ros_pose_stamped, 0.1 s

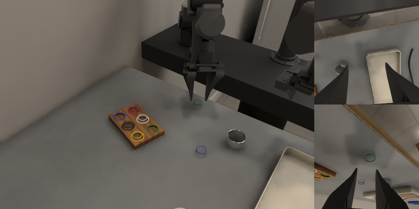R 281 -119 41, 43 34 -84, -63 78 -1, 37. L 268 133 141, 4 -1 -100, 4 100 -1, 75. Camera 790 143 480, -60 -48 -64, -63 78 1
right_pose: {position: {x: 0.2815, y: -0.1187, z: 0.0410}, orientation: {x: -0.320, y: 0.904, z: 0.092, w: 0.269}}
right_gripper: {position: 0.0374}
left_pose: {position: {x: 0.2682, y: 0.1332, z: 0.1412}, orientation: {x: 0.022, y: 1.000, z: -0.004, w: 0.018}}
left_gripper: {position: 0.0750}

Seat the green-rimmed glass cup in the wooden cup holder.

right_pose: {position: {x: 0.2815, y: -0.1186, z: 0.0398}, orientation: {x: -0.320, y: 0.904, z: 0.092, w: 0.270}}
left_pose: {position: {x: 0.2683, y: 0.1330, z: 0.1413}, orientation: {x: 0.023, y: 1.000, z: -0.004, w: 0.019}}
